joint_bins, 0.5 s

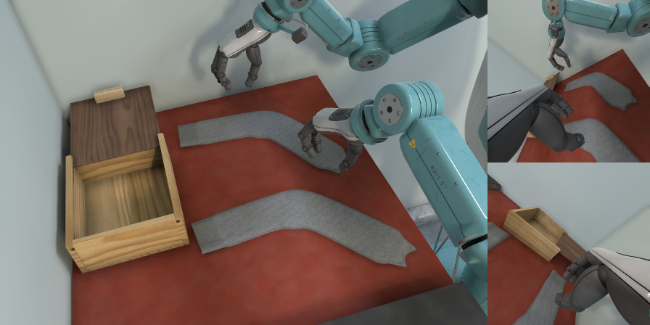R joints 52 23 -10 104 20 -99 17, 603 -289 983, 10 -1 -99, 99 -6 10, 30, tips 15 24 124, 21 69 125, 4 69 126. L joints 80 24 -66 111 59 -72 27, 487 -22 984, 6 -8 -99, -60 79 -10, 42, tips 15 -18 124, 21 -75 125, 4 -76 125. Torso joints 259. Base. Camera 696 521 1575, -7 -69 -72, -98 19 -9

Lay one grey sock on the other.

159 121 120 23 133 184 93 80 128 128 128 128 128 128 128 128 128 120 68 101 92 99 126 142 111 128 128 128 128 128 128 128 128 128 128 128 128 128
